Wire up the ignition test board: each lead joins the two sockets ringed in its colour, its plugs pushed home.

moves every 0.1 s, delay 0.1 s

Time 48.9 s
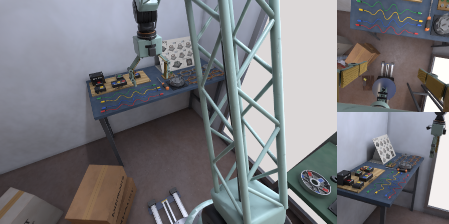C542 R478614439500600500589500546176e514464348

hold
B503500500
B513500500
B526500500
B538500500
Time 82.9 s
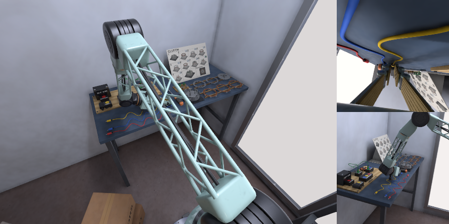C542 R503681477583539539457499590011e463544397

hold
hold
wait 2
R499497500500500501500
R498491500501502503500
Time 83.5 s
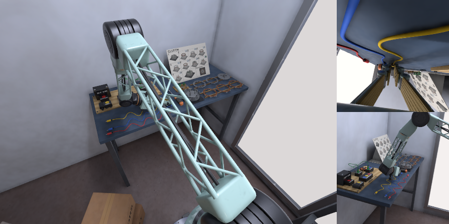C542 R503681477583539539458500591010e463544397

R495480500502505507500
R492474501503508511500
R488472501504510514500
R485474501504511515500
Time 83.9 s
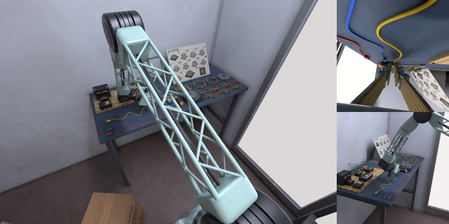C542 R501673477581547535465492593010e467532393

R481476502504512516500
R479478503505512516500
R477480503505512516500
R476481502505511516500
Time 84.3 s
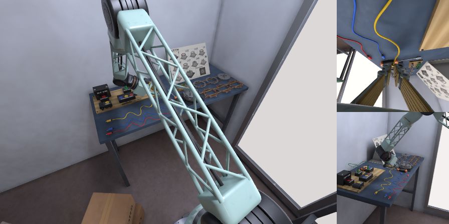C542 R493663478574562525484479597010e471521389

R474483502505511516500
R473484503505511516500
R473486503505512516500
R472487503505512516500
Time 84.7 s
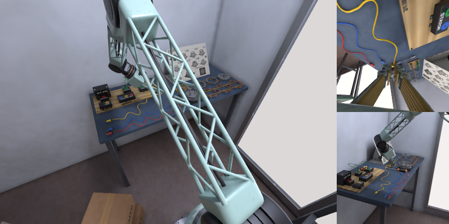C542 R482656479563575519506471595010e475514386

R471489502505511517500
R470490503505511517500
R471491503505511517500
R470493503505511517500
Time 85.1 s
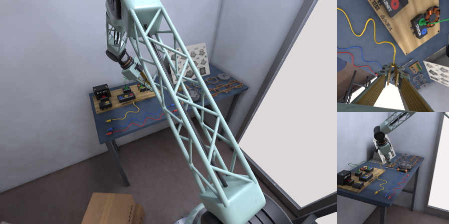C542 R469651480548586516529467590010e478508383

R470493503506511517500
R469493503506511517500
R469496503505511517500
R469498503505511517500
